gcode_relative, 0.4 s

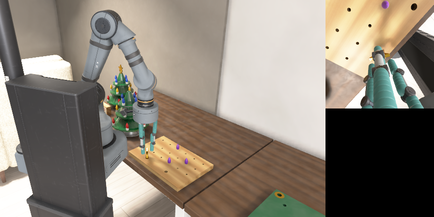R 237 -120 72, 0 0 -100, -60 -80 0, 33. Base. Camera -592 -502 664, 85 32 -41, 36 -93 1

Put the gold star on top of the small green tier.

G91 G1 X0.0 Y0.1 Z-14.9
